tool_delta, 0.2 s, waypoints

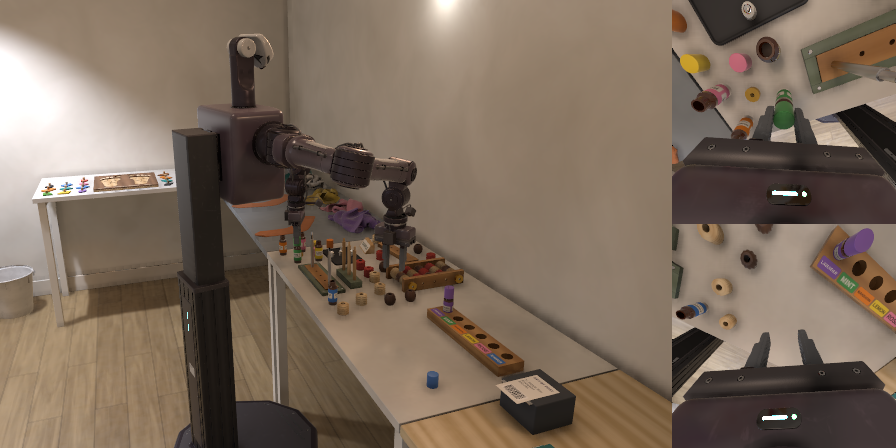R 170 619 1570, 0 100 0, 85 0 -53, 40. L -149 714 2085, 0 100 1, -9 1 -100, 28. Base. Camera 809, 0 30 95, 100 0 0

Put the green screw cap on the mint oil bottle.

R500500500 L498501505500499560472 B500500500
